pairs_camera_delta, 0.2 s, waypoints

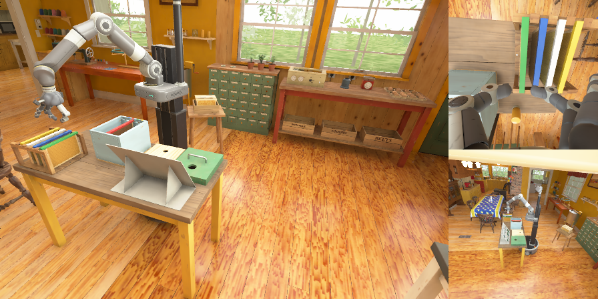R -960 -168 1381, -9 86 51, -94 -24 24, 34, tips 0 -34 158, 30 124 157, 0 24 160, -30 125 157. Base. Camera 844, 4 -87 -49

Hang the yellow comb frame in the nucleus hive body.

position x=-42 y=+9 z=+9 rotation rx=-0.5 ry=+0.1 rz=-0.4 grip=-6 thumb thumb_x=+0 thumb_y=+5 thumb_z=+0 index index_x=+0 index_y=+0 index_z=+0 middle middle_x=+0 middle_y=-1 middle_z=+0 ring ring_x=+0 ring_y=+0 ring_z=+1 | base forward=+0 left=+0 turn_left=+0.0
